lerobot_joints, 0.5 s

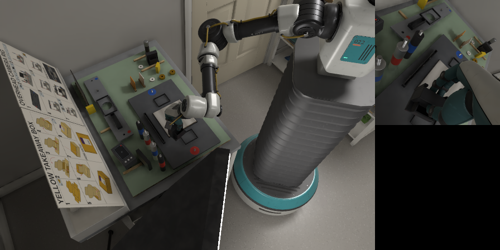R joints -16 68 105 43 -104 138, 283 -581 963, 6 7 -100, -56 -83 -10, 15, tips 16 30 124, 24 60 126, 7 61 125, -10 43 56, -22 42 51. Torso joints 448. Base. Camera 860 -389 1948, -51 -13 -85, -23 97 -1
{"j1.pos": -15.8, "j2.pos": 67.7, "j3.pos": 105.0, "j4.pos": 42.9, "j5.pos": -103.5, "j6.pos": 137.6, "grip.pos": 16, "thumb_x.pos": 15.8, "thumb_y.pos": 30.0, "thumb_z.pos": 124.0, "index_x.pos": 24.3, "index_y.pos": 60.1, "index_z.pos": 125.6, "middle_x.pos": 6.8, "middle_y.pos": 60.8, "middle_z.pos": 125.1, "ring_x.pos": -10.0, "ring_y.pos": 43.2, "ring_z.pos": 55.7, "little_x.pos": -21.7, "little_y.pos": 41.7, "little_z.pos": 51.2, "t1.pos": 447.5, "forward.pos": 0.0, "left.pos": 0.0, "turn_left.pos": 0.0}

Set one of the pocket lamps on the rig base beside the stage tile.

{"j1.pos": -26.4, "j2.pos": 68.1, "j3.pos": 109.2, "j4.pos": 49.2, "j5.pos": -96.7, "j6.pos": 155.0, "grip.pos": 1, "thumb_x.pos": 19.1, "thumb_y.pos": 60.0, "thumb_z.pos": 112.1, "index_x.pos": 21.0, "index_y.pos": 44.5, "index_z.pos": 119.4, "middle_x.pos": 5.4, "middle_y.pos": 47.3, "middle_z.pos": 118.3, "ring_x.pos": -10.1, "ring_y.pos": 43.5, "ring_z.pos": 55.5, "little_x.pos": -21.0, "little_y.pos": 40.8, "little_z.pos": 52.0, "t1.pos": 447.5, "forward.pos": 0.0, "left.pos": 0.0, "turn_left.pos": 0.0}
